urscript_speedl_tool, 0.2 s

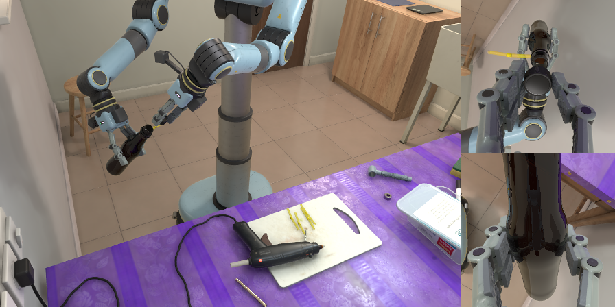R -266 627 786, 41 83 -37, -50 -13 -85, 48. L -162 473 751, -58 78 23, -47 -10 -88, 29. Camera 1527, 1 61 79, 100 -2 0

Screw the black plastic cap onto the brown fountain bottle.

speedl(in_tool([0.000, 0.000, 0.000, 0.00, 0.00, 0.00]), a=5) # right
rq_move(149) # right
speedl(in_tool([-0.006, 0.004, 0.052, 0.02, -0.01, -0.58]), a=5) # left
rq_move(203) # left
